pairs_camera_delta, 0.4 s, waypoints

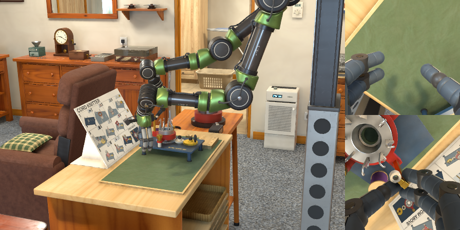R -88 8 2209, -15 96 23, -86 -2 -51, 0, tips 0 -9 145, 12 8 147, -12 2 144. L -115 126 1905, 1 96 27, -35 -25 90, 45, tips 0 32 146, 12 -31 147, -12 -30 147. Base. Camera 795, -1 -96 -28

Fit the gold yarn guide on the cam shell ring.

R: position x=+0 y=+3 z=+1 grip=+1 thumb thumb_x=+0 thumb_y=+6 thumb_z=-3 index index_x=+0 index_y=-11 index_z=-5 middle middle_x=+0 middle_y=+0 middle_z=+0 | L: position x=+0 y=+0 z=+0 grip=-1 index index_x=+0 index_y=+0 index_z=+0 middle middle_x=+0 middle_y=+1 middle_z=+0 | base forward=+0 left=+0 turn_left=+0.0
